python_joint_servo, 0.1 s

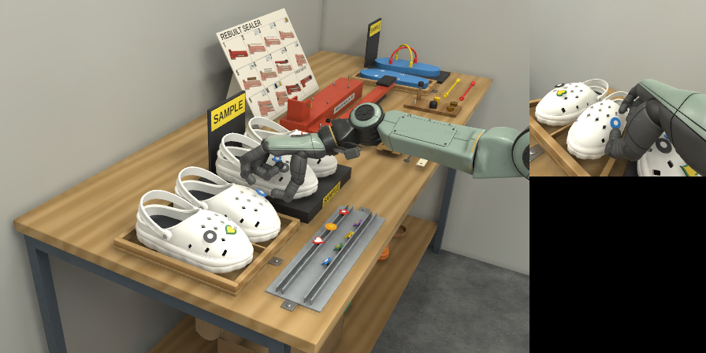R joints 3 12 76 56 -46 -49, 690 141 60, 25 44 -86, 83 36 43, 21, tips 22 28 128, 23 84 130, 8 52 89, -13 48 79. Torso joints 772. Base. Camera 76 963 644, 52 -71 -47, -80 -60 2
arm.servo_j([0.045, 0.208, 1.323, 0.980, -0.807, -0.859])
arm.gripper.move(0.021)
arm.move_thumb(0.022, 0.028, 0.128)
arm.move_index(0.023, 0.084, 0.130)
arm.move_middle(0.008, 0.052, 0.089)
arm.move_ring(-0.013, 0.048, 0.079)
torso.move(0.772)
base.move(0.000, 0.000, 0.000)

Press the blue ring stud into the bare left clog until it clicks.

arm.servo_j([0.015, 0.170, 1.441, 0.746, -0.845, -0.699])
arm.move_thumb(0.022, 0.027, 0.129)
